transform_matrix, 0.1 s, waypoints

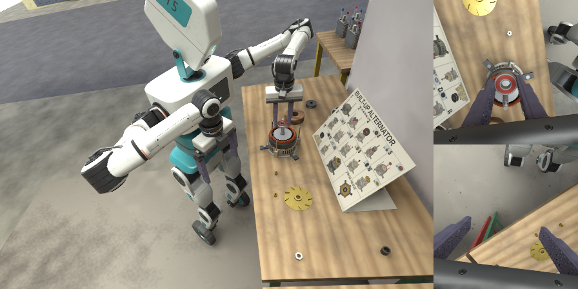R 333 -167 277, 0 0 -100, 0 100 0, 128. L 351 178 223, 0 0 -100, -79 -61 0, 40. Base. Camera 739 -467 887, -57 42 -71, 71 68 -16
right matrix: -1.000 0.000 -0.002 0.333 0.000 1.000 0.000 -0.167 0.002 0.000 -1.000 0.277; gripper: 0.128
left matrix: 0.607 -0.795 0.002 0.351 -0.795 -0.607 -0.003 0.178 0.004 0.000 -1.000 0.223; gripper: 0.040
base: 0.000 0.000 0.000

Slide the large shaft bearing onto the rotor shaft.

right matrix: -1.000 0.000 0.001 0.333 0.000 1.000 0.001 -0.167 -0.001 0.001 -1.000 0.277
left matrix: 0.605 -0.796 0.000 0.351 -0.796 -0.605 0.003 0.178 -0.002 -0.002 -1.000 0.224; gripper: 0.000
base: 0.003 0.000 0.091
